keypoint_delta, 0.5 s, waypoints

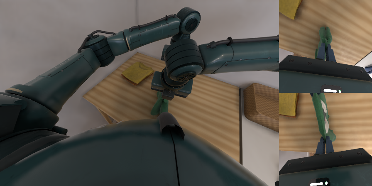R 106 303 226, 11 94 32, 95 0 -32, 7. L 153 306 363, 1 100 -1, 95 -1 -32, 7. Base. Head 14 53. Camera 1276, 0 79 61, 100 0 0

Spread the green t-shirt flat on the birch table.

R482501507496501501504500497 L482501505494500504503500501 B500500500 E500499
